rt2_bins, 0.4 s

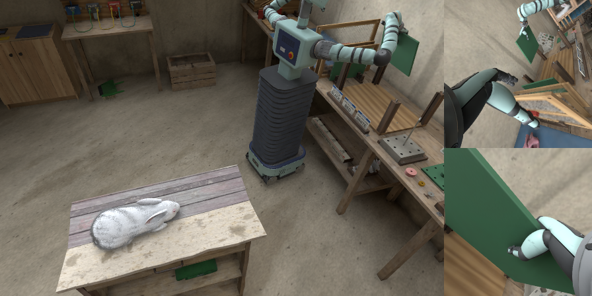R 495 -370 454, 17 -6 -98, 96 -23 18, 6, tips 13 28 104, 18 46 105, 3 47 104. L 358 255 464, 17 -29 -94, -47 82 -34, 81, tips 13 10 103, 18 -89 104, 3 -89 105. Base. Camera -1283 -1410 1241, 32 63 -71, 89 -45 0

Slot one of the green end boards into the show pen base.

0 122 89 128 127 124 70 255 128 128 128 128 128 128 128 128 128 128 128 128 128 128 128 0 128 128 128 128 128 128 128 128 128 128 128 128
